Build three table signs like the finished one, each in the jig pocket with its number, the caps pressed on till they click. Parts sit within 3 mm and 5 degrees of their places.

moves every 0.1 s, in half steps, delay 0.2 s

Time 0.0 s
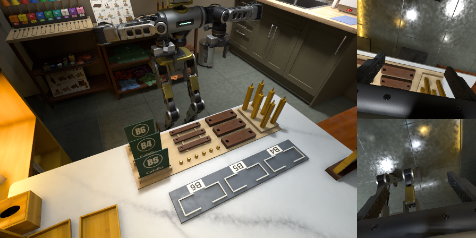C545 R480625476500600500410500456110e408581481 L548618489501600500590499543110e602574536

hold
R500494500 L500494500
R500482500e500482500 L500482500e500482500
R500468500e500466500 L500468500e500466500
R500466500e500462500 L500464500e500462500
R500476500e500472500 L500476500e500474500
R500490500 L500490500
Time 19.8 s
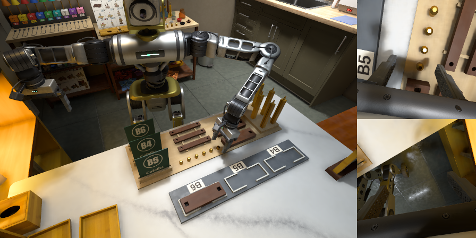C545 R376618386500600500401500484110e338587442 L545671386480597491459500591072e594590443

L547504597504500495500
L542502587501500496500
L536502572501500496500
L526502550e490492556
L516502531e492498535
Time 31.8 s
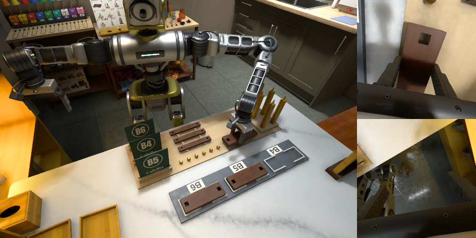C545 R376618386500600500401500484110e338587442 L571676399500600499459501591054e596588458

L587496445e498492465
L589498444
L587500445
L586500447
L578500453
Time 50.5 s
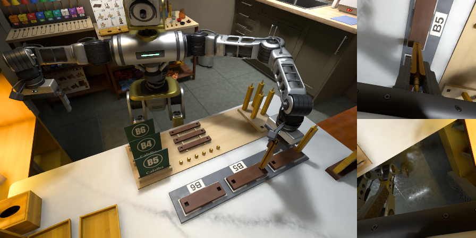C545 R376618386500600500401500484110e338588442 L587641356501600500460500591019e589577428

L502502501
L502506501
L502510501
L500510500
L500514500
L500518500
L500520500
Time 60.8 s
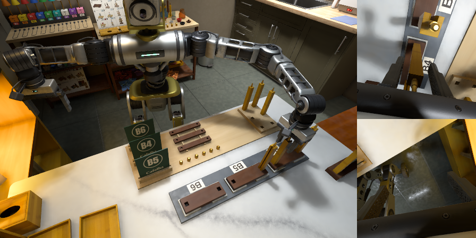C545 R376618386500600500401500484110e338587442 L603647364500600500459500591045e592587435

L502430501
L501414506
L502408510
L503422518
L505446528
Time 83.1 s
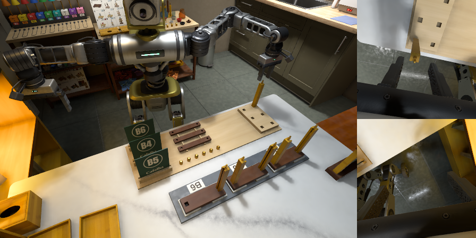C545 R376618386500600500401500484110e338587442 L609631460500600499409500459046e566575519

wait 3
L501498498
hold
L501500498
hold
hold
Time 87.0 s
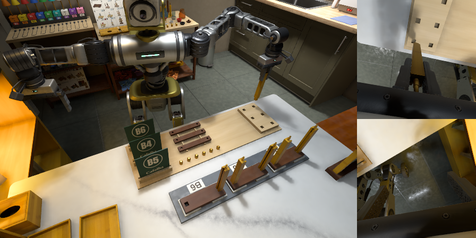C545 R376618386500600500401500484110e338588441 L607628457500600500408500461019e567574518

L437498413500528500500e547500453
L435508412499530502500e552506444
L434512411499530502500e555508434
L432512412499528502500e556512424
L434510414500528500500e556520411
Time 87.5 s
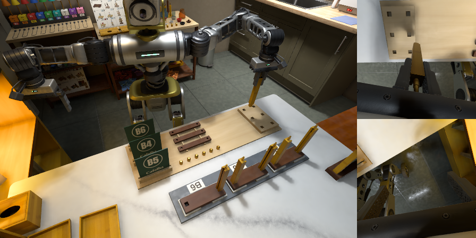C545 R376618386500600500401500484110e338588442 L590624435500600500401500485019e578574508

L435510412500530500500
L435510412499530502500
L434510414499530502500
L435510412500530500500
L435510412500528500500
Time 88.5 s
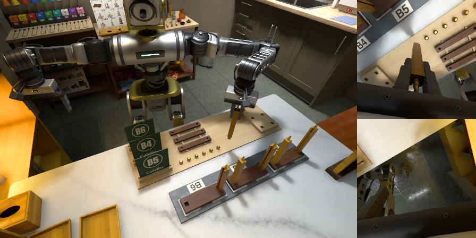C545 R376618386500600500401500484110e338588442 L554630386500600500409500541019e595589447

L435508412497530500500e450512401
L434510414498530499500e442510405
L434510414500530500500
L435510412499528502500
L435510412499528502500
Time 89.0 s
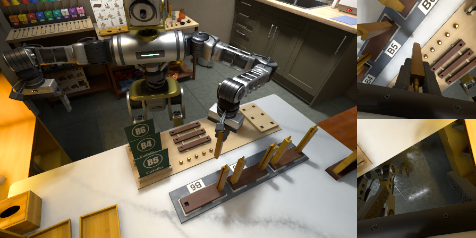C545 R376618386500600500401500484110e338588442 L536633361501600501424500564019e583593418

L435510412497530500500
L434510411497530500500
L434510411497530500500
L437512413498528499500
L445512423499524502500
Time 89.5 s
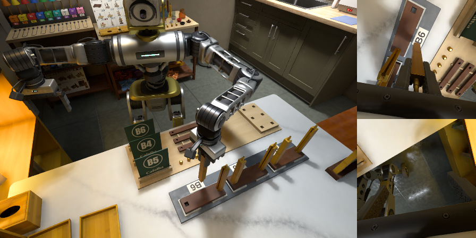C545 R376618386500600500401500484110e338588442 L518636337500600501444500583019e561592397

L453516435499518502500
L470518454497510500500
L486516476
L498510490
hold
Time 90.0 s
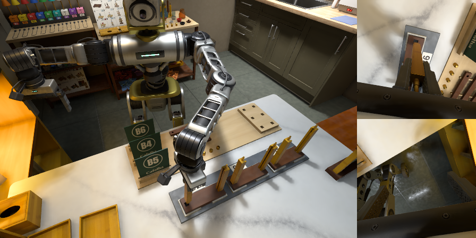C545 R376618386500600500401500484110e338588442 L505640320500600500459500591019e535589386

hold
hold
L498502499
L496506499503500500500
L496510502
L499512502500500500500
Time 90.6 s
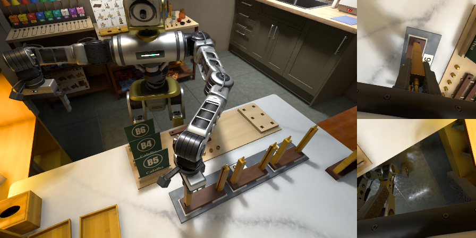C545 R376618386500600500401500484110e338588442 L505641319500600500459500591019e533590386

L500514500
L500518500
L500520500
L500518500
L500510500
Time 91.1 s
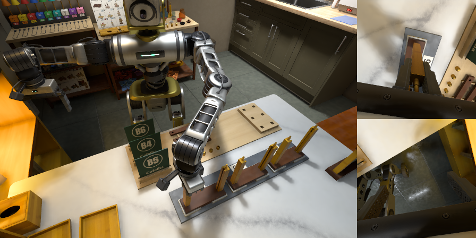C545 R376618386500600500401500484110e338588442 L505645319500600500459500591019e532591386

hold
hold
L500504500500500500526
hold
hold
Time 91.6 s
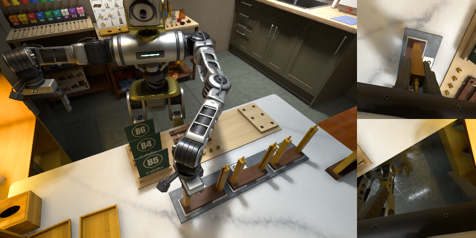C545 R376618386500600500401500484110e338588442 L505647319500600500459500591019e532592386

hold
L500490500
L500476500
L500450500
L499422502
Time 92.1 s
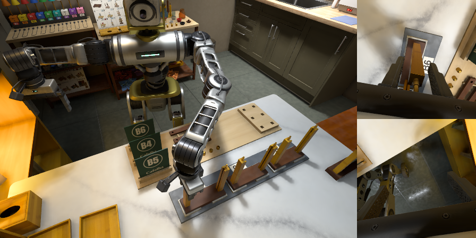C545 R376618386500600500401500484110e338588442 L505646319500600500459500591045e532592386

L495406503
L490406509499500502500
L479424516499500504497
L471456523498500506500
L455490535496500507500
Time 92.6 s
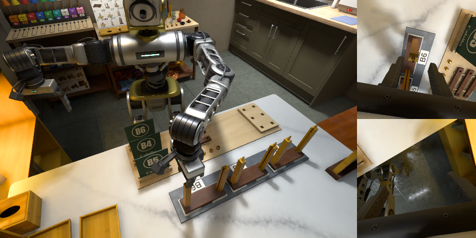C545 R376618386500600500401500484110e338588442 L503624321499600499459500591045e533582386

L439518551495500509500
L430536559495500509494
L423546561494500511500
L422550563495500512497
L423552564495500512500
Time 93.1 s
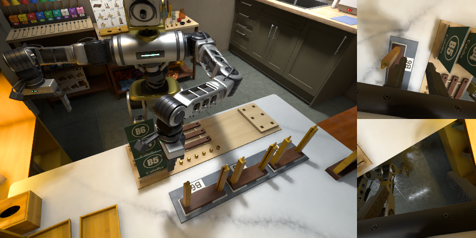C545 R376618386500600500401500484110e338588442 L487626333492600495459501591036e540586387

L429550558494500511497e493550505
L438544550495500509500e491544505
L451532540498502509500
L467522527498502506500
L483512514
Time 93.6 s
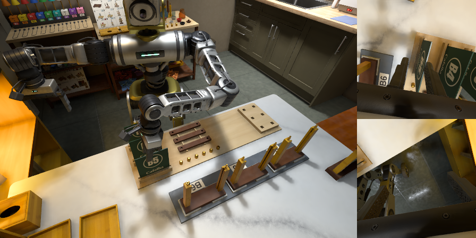C545 R376618386500600500401500484110e338588442 L468639349483598489459503591030e540598389

hold
hold
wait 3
L501500498
hold
hold
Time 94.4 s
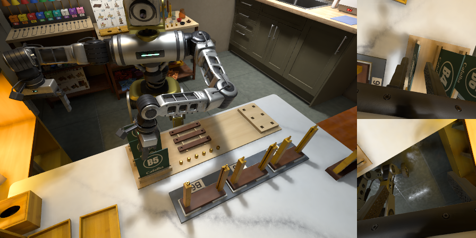C545 R376618386500600500401500484110e338588442 L465641351481597489459503591030e539600389

hold
L501516498
L501532498
L503550500
L503558500
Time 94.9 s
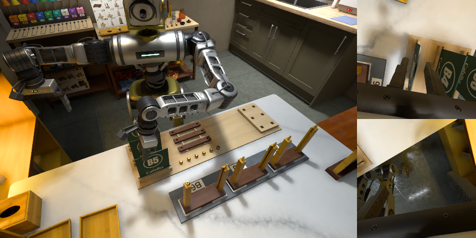C545 R376618386500600500401500484110e338588442 L465643351481598489459503591030e539601389

L502548501
L502530501
L500516500
L500504500
hold
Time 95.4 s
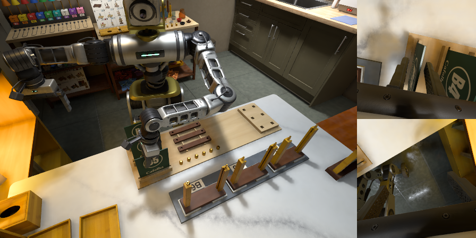C545 R376618386500600500401500484110e338588442 L466655351481597489459503591030e540607391

L500500500500500500469
L500500500
hold
hold
hold
hold
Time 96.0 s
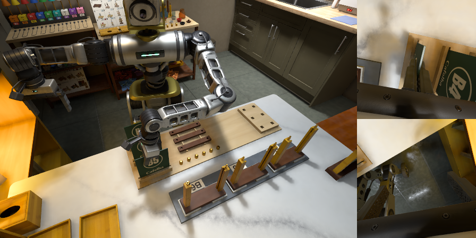C545 R376618386500600500401500484110e338588442 L465655351481597489459503591002e540607391

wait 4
L499484502
L499466502
L500438500
L503414500
L508404499
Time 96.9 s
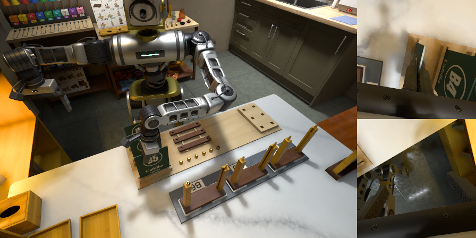C545 R376618386500600500401500484110e338588442 L465650351481597489459503591002e540605391

L517410498
L531436497
L545462496501500498500
L569474492503500497500
L589474493503500497500
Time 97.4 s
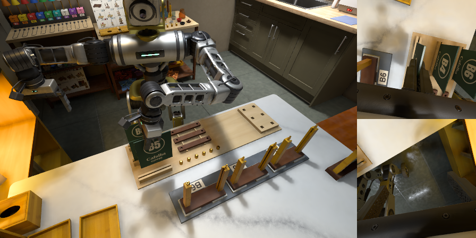C545 R376618386500600500401500484110e338588442 L471628351481598489459503591002e542594389

L597468493501500496500
L600462492502500494500
L600458492504500495500
L600460492504500495500
Re500498500 L600458492e550464531
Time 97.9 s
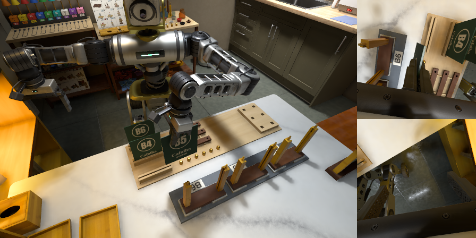C545 R376618386500600500401500484110e338588442 L496619349484598491459502591002e557590394

L600458492501500496500e549452535
L599458491502498494500e541454535
L599460491504500495500e534454534
L600460492504500495500e530460533
L600458492e522462526
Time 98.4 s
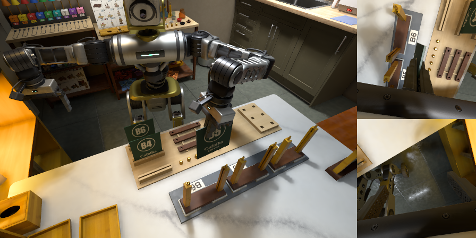C545 R376618386500600500401500484110e338588442 L523608347488599493459501591002e571580404

L600462492501500496500e519464527
L600468492502500494500e513472522
L590482492e510476519
L576496493503500497500e507486514
L549508497e507496511
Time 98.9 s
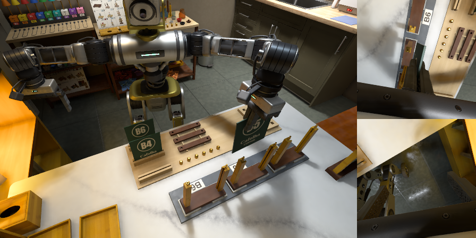C545 R376618386500600500401500484110e338587442 L551598345491600496459500591002e577570411

L523516498
L508512499
hold
hold
hold
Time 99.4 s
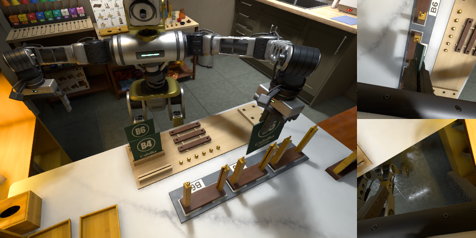C545 R376618386500600500401500484110e338588442 L561600345492600497459500591002e579569414

L498512499
L498526499
L500532500
L500528500
L497522500
L497518500
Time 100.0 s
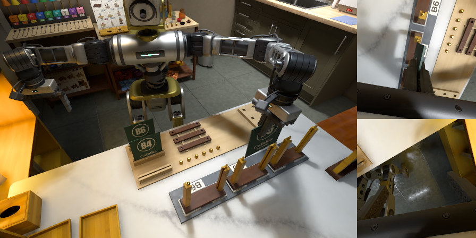C545 R376618386500600500401500484110e338588442 L560605345492600497459500591002e580571414

L504518501498498506500
L512520505494498513500
L516532508492500516500
L519548508493500515500
L512564505497500510500
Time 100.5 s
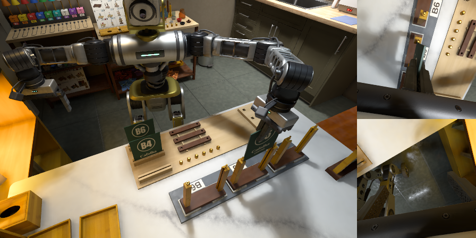C545 R376618386500600500401500484110e338588442 L561611345487599494458500591002e582574417

L503578503
L500586500
L500586500
L500582500
L500574500
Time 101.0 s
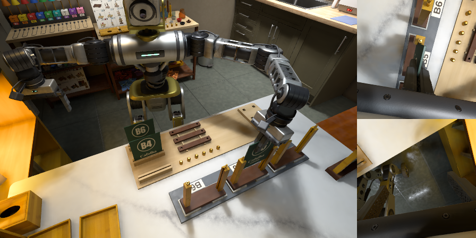C545 R376618386500600500401500484110e338588442 L564630346480598491459500591002e586583422

L500556500
L500538500
L500518500
L500504500
L500500500
